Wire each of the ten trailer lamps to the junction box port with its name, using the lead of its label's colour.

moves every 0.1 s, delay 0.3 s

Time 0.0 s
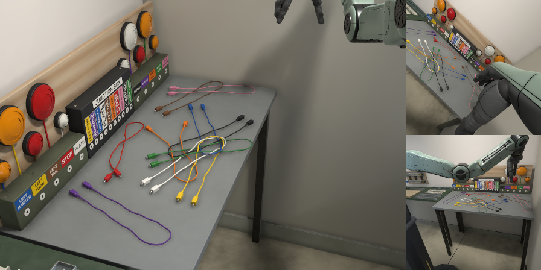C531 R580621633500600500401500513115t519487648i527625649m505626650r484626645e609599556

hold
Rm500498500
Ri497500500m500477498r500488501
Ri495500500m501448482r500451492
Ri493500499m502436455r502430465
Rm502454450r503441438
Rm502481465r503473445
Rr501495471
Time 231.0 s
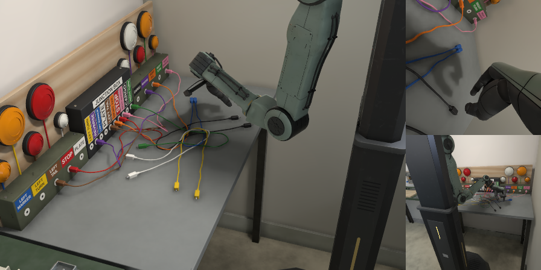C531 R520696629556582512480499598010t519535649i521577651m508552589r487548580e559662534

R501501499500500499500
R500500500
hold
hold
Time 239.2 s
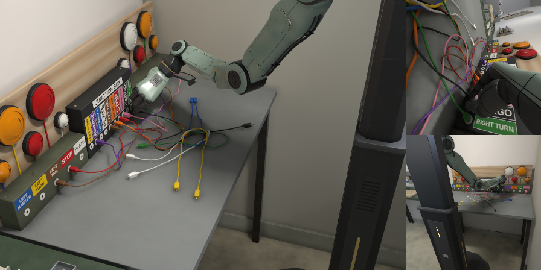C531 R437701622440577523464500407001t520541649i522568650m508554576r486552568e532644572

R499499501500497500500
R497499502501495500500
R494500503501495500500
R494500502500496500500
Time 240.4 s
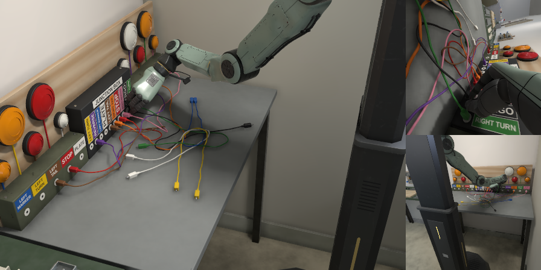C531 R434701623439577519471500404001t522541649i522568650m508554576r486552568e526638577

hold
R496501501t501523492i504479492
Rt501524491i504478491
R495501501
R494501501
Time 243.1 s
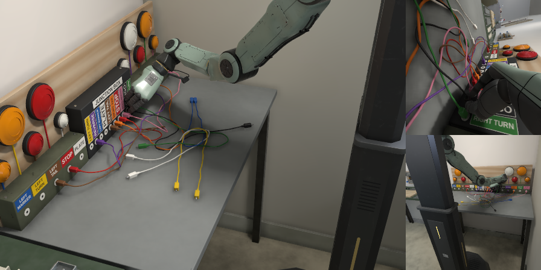C531 R433700624439577519471500404005t521539648i521572651m508554576r486552568e526638577

R518486492t498500501i500499500m500498513r500497511
R525486483500499498500t499499500i500499500
R528489474499499497500t500505499i501494499m499500506r500500504
R528494465498499495500t500502500i500499500m499501502r500500502
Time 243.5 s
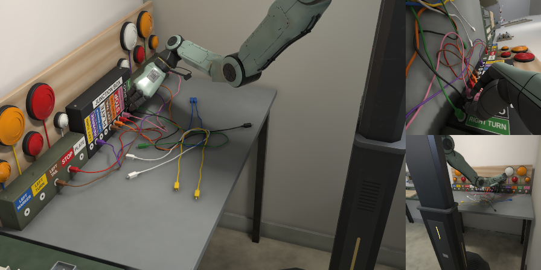C531 R436696623439577519471500404009t521536648i521576650m508554579r487550571e529641575

R527499459498498494500t500501500i500499500r500500501
R523501460498497494500t500506498i500493498m500500499r500500498
R519502465498498494500t501514496i502486495m500500496r500500496
R514502475499498496500t501515496i502485495
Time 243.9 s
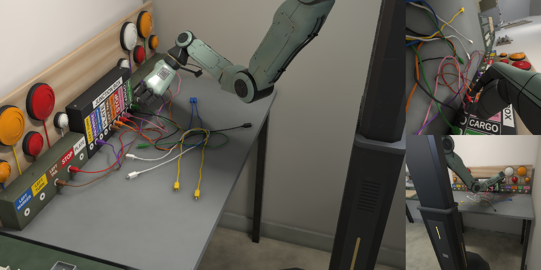C531 R447691612442580518472500404005t520538648i522572650m508552589r487549579e537650564

R508502485499498498500m500500496r500500497
R504501493t499492503i498510504m500500504r500500504
R501500498499500499500m500499504
hold
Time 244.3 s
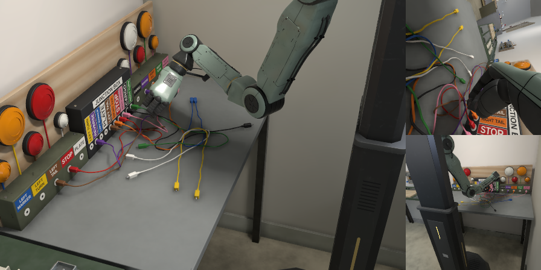C531 R456691596448584515474501403000t520548646i523563646m508553586r487549576e544655554

Rm500500501r500500501
hold
Rt500499500 B493500500
B482500500
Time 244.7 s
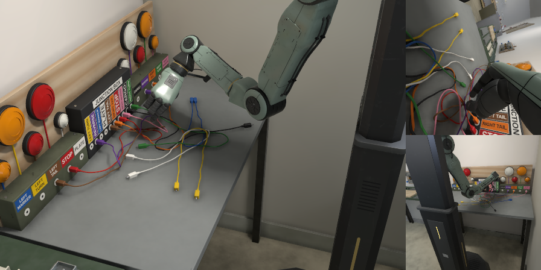C531 R457692595449585513475500403002t519541648i521572650m508552589r487548580e544656553

B470500501
B460500501
B452500501
B446500501
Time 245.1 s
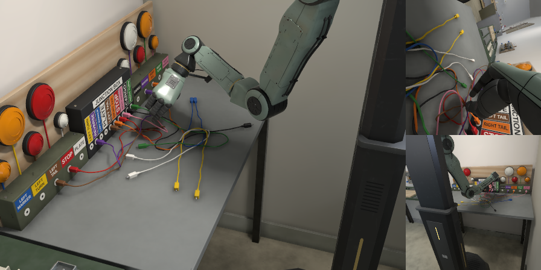C531 R459692594449585513475500403003t519540648i521572650m508552589r487548580e547656552

B445500501
R500500500 B447500501
B452500501
B459500500
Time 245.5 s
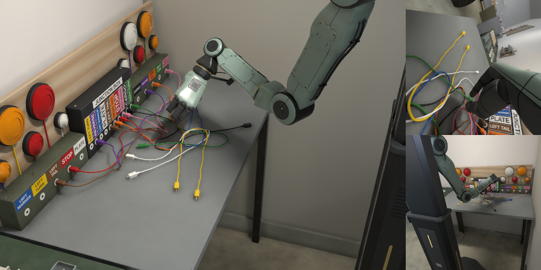C531 R479692587449585513475500403004t519539648i521572650m508552589r487548580e566656545

B469500500
B480500500
hold
hold
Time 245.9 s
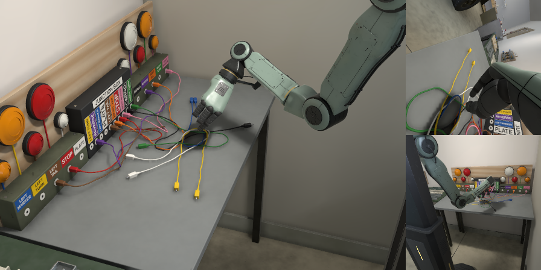C531 R499691579448585514475500403004t519539648i521572650m508552589r487548580e586656538

hold
hold
hold
hold
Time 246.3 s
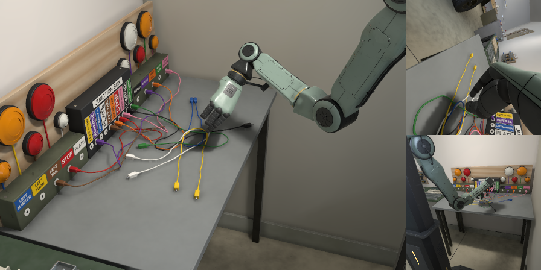C531 R504692577448585513475500403004t519539648i521572650m508552589r487548580e591656536

hold
hold
hold
hold
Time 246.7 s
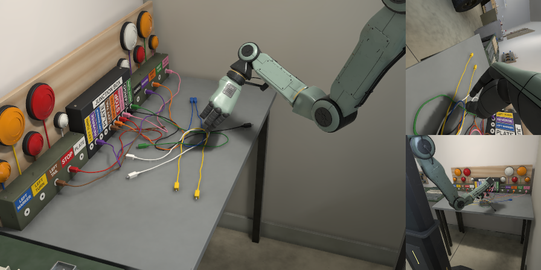C531 R504692577449585513475500403004t519539648i521572650m508552589r487548580e591656536

R501504500t500501500i500499500
R502510499500499500500
R503518499
R503523499500498500500
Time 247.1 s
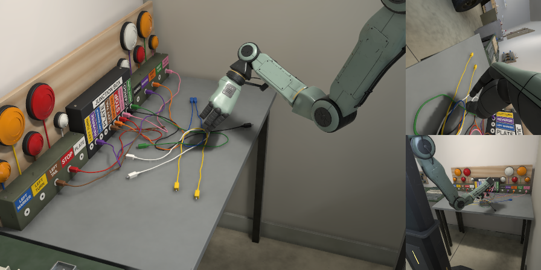C531 R504692578449585513475500403004t519539648i521572650m508552589r487548580e591656536

R504525499
R503523499500499500500
R502519499
R501515500
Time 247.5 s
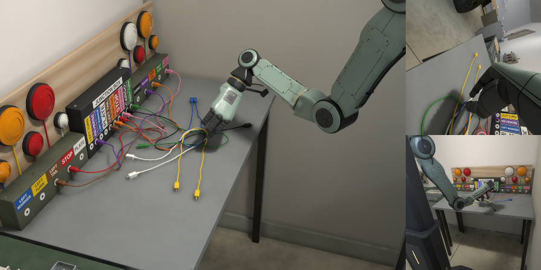C531 R505699577448585512477500403002t519540648i521571650m508552589r487548580e592656535

R500510500
R500506500
hold
hold
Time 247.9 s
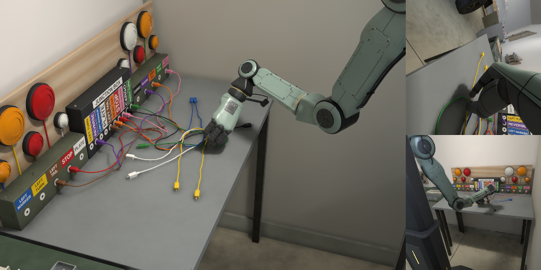C531 R505708577448585512478500403002t519540648i521571650m508552589r487548580e592656535

Rt500501500i500497500
Rt500504500i501494500
Ri501494500
Rt500504500i501494500
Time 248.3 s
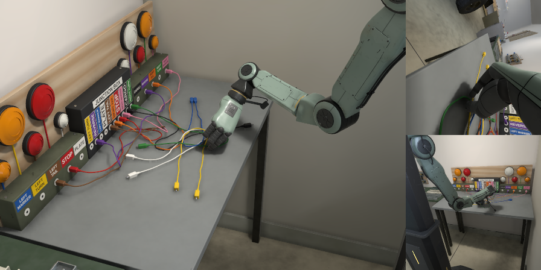C531 R505709577448585512478500403002t519540648i521571650m508552589r487548580e592656535

R500501500t500504500i501495499
Rt500504500i501494498
Rt500504500i501494498
Rt500505500
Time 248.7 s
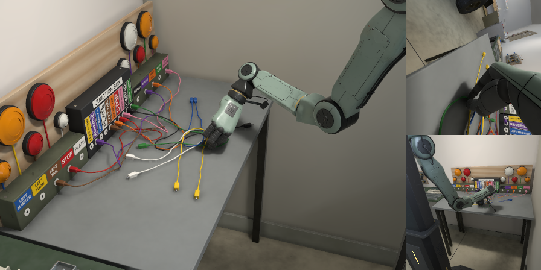C531 R505709577448585512478500403000t520545648i522565651m508552589r487548580e592656535

Rt500505500
Rt500506499
Rt500507499
R502501500t500505499i500498500
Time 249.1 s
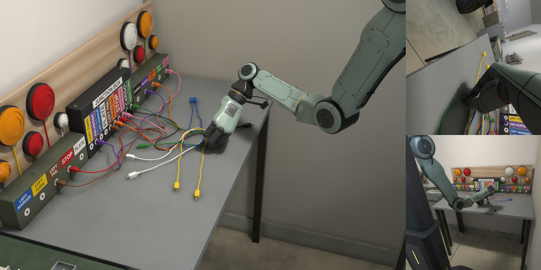C531 R505709577448585512478500403000t520547649i523562650m508552589r487548580e592656535

R505500499t500507498i500496499r500500499
R509500498t501512496i502490497m500500497r500500496
R512500498500501500500t502515495i503486495m500500496
R514500498t502513495i502487495r500500496
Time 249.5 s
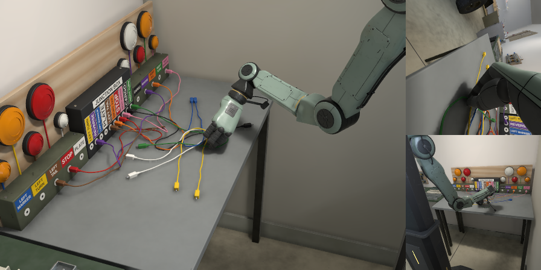C531 R506709577448585512478500403000t519549650i522563651m508552589r487548580e592656535

R516500498t502514495i502486495m500500496r500500497
R518500498t502515495i502486495m500500496r500500497
R519500499m500500496r500500497
R520500499m500500496r500501497
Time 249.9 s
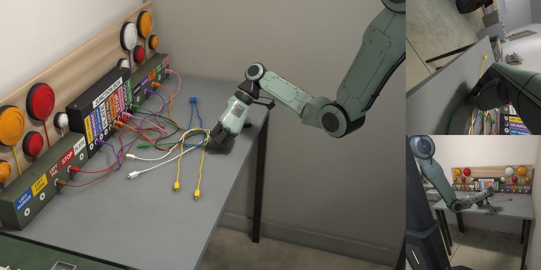C531 R512709576448585512477500403000t519550649i522563651m508552586r487548575e596658532

R521500499m501500496r500501497
R521500498t502514495m501500496r500501497
R521500499t501506498i500493498m500501498r500501498
R520500499t501502499i500497499m500501501r500501500
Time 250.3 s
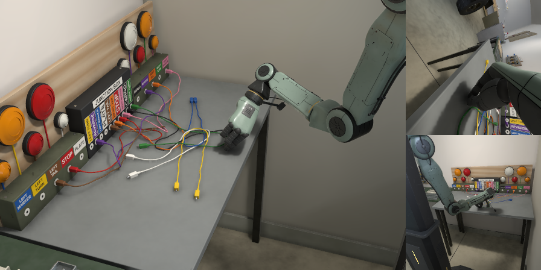C531 R520709575448585512477500403000t519551649i523564651m508552580r487549571e600659529

R518500499t501500499i500498499m500500505r500500504
R514500499t501500499i500499500m500499507r500499506
R509500499i500502500m500499506r500499506
R504500500t500499499i499505501m500500505r500499504
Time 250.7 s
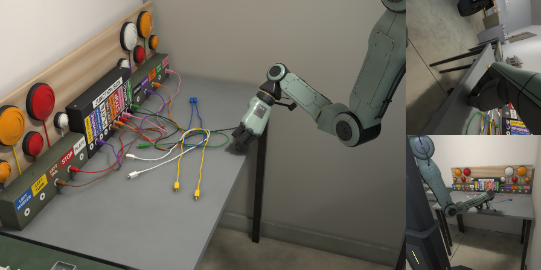C531 R529709574448585512477500403000t519548649i523563651m508553578r487550570e605660525

Rt500493500i498512502m500500504r500499504
Rt501490499i498516501m499500504r500499504
Ri498514500
Rr500500501
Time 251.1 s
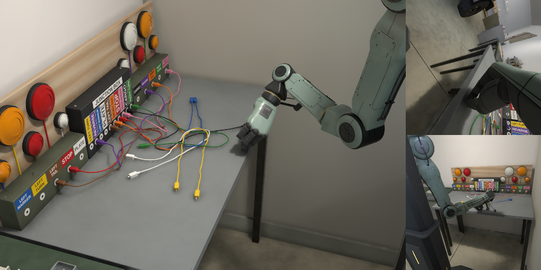C531 R533709574448585512477500403000t519545649i523562650m508552586r487549576e606661523

Rt500498500i500502499
Ri500501500
hold
R500499500t500501500
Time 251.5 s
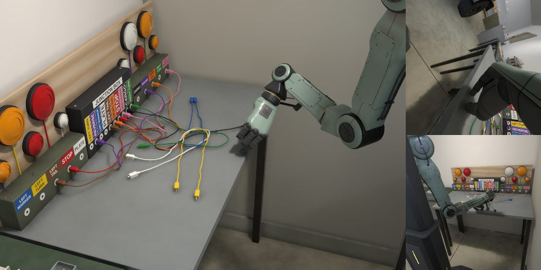C531 R533709574448585512477500403009t520536648i521576651m507552589r487548580e606661523

hold
R500498500
R500497500t500499501i499502500
R500495500
R500493500t500499500
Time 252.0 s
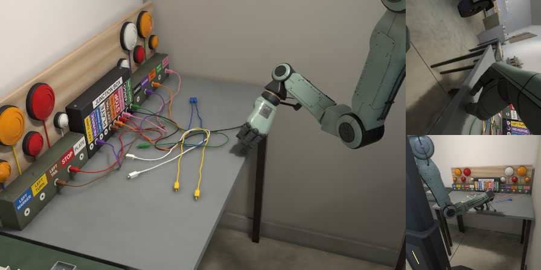C531 R533709574448585512477500403009t520537648i521576651m507552589r487548580e606661523

R497489500
R493485500
R485484501
R478484502
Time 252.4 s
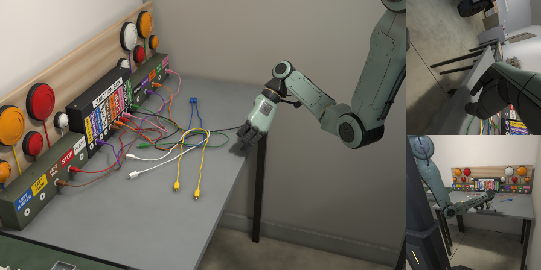C531 R533706574449585512477500403010t519536649i520578651m507552590r487548580e606661523

R474485503
R474487503
R480490502
R488493501
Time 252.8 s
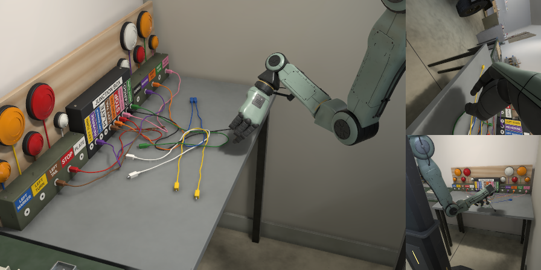C531 R525699575449585512477500403010t519535648i520578651m507552590r487548580e603660526

R495497500
hold
hold
R496503501t500501500i500497500
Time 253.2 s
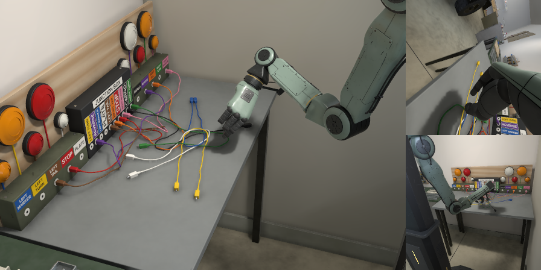C531 R518695576449585512477500403010t519535648i520578651m507552590r487548580e599659530

R490507502500498500500t500504500i501495500
R481513503500495500500
R476518504500493500500t500499500i500498500
R477519504501494500500t501505499i501494498m500500499r500500499
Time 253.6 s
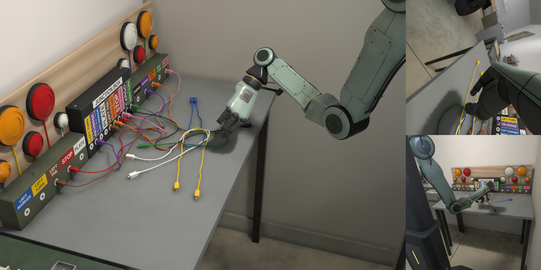C531 R516696576448585512477500403009t519536648i521576651m507552589r487548580e598658531

R482518502501495501500t500501500i499500500m501500500r500501500
R491516501i500499500
R498514500500499500500t500505498i501494498m500500498r500500498
R500510500t500501500i500501500m500500501r500499500
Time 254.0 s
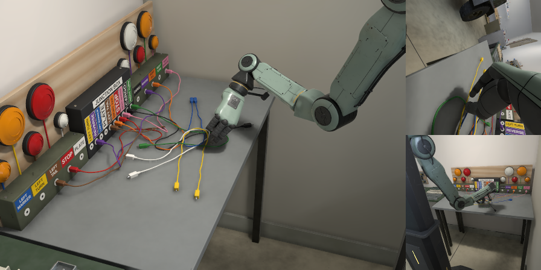C531 R507704578448585508486500401002t520540648i522570650m507552589r487548579e591655537

R500507500
hold
R500502500
Ri500502501
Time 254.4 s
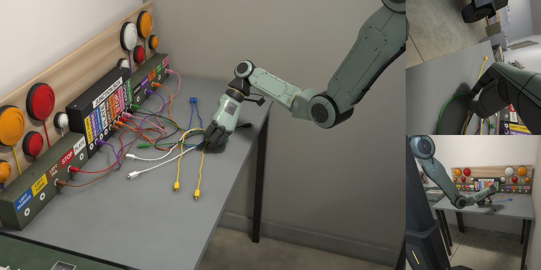C531 R505709578447585506488500401000t520542648i522569649m508552589r487548579e589654539

Rt500503501i500498501
hold
Rt500505500i501496500
Rt500506500i501495500
Rt500506500i501494500
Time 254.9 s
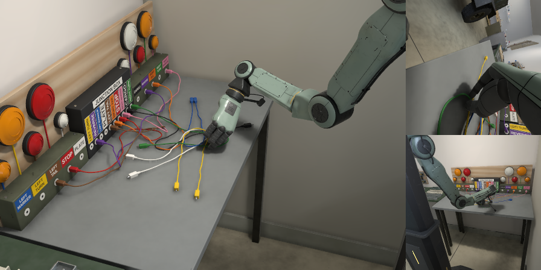C531 R505709578447585506488500401000t520542649i522569650m508552590r487548579e589654539

Rt500505500i501494499
Rt500506499i501493498
Ri501493498m500500499
Rt501512495i503486495m500500497r500501498
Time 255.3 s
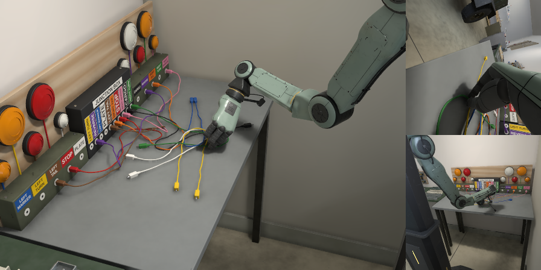C531 R505709578447585506488500401000t520548649i522566651m508552590r487548579e589654539

Rt502519492i504478492m500499496r500500496
Rt502520492i504476491m500500496
Rm500500496r500500496
Rt502520492i502477490m500500496r500500497
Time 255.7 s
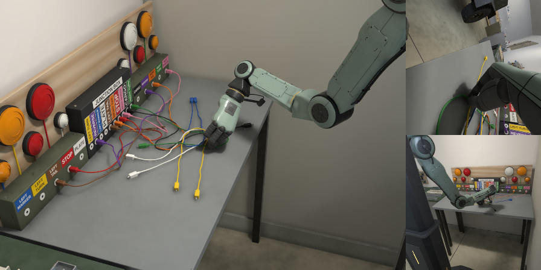C531 R505709578447584506488500401000t520552648i522565651m508552588r487548578e589654539

Rm500500496r500500497
Rm500500496r500501497
Rt504520493m500500496r500501497
R501502500t504519493i504478491m500500496r500501497
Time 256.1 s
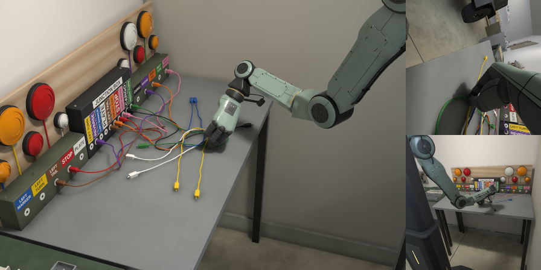C531 R505709578447585506488500401000t518551648i522563651m508552583r487548573e589654539

R503502500t504518494i504479492m500501497r500501497
R507501500500501500500t504517494i504480493r500501498
R511501498m500502499r500502499
R514502497500502499500m500501499r500502499
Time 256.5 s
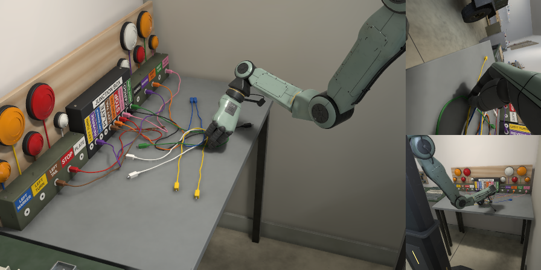C531 R505709578447584506488500401000t518552648i522564651m508552578r487549570e589654539

R515504497500502499500
R513505498500502499500
R510505499t501519493i496484493
R507505499
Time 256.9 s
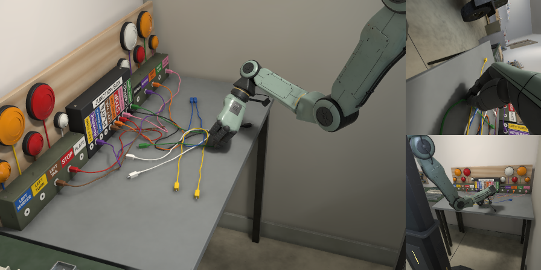C531 R509708577447584508486500401000t521550649i530560650m508554576r487552568e592656537

R503504499
Rt503518494
Rt504518494
hold
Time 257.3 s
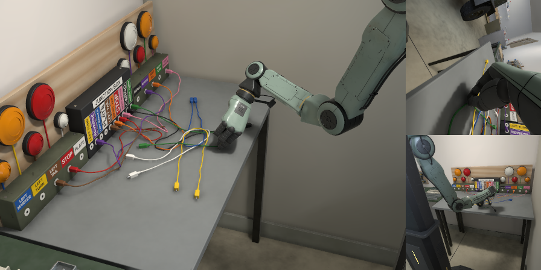C531 R513709577447584508485500401000t517551649i523563651m508554576r487552567e595657534

hold
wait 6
R499499500500501497500t504517494
R497496500499502493500t504511496i502488495m500499503r500499503
R494493500498502488500t503498499i500501500m500499507r500497507
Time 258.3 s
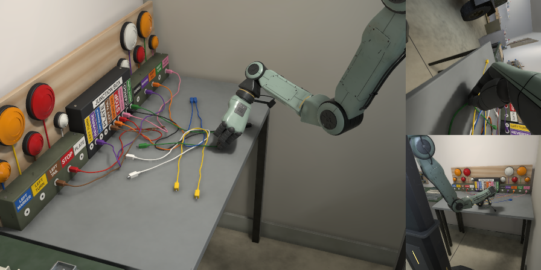C531 R513709577447585508485500401000t517551649i522563651m508554576r487552567e595657534

R492492500498502485500t503490500i499508500m500497510r500499508
R491494500498502484500t502489500i498509500m500499509r500499507
R491496501497502484500i499506499m500501507r500499506
R490497501497503484500m500500503
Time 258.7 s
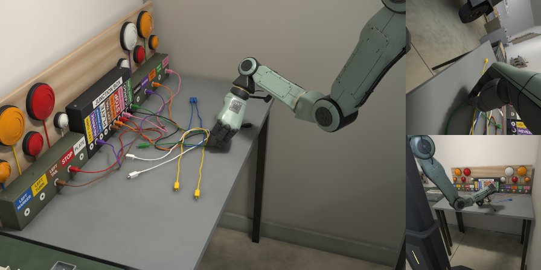C531 R512707577459591507482500402000t517550648i522565651m508552581r487550572e592656537

R490498501497503484500m500501502
R490499501497502483500
R489499502497502484500
R489500501497502485500
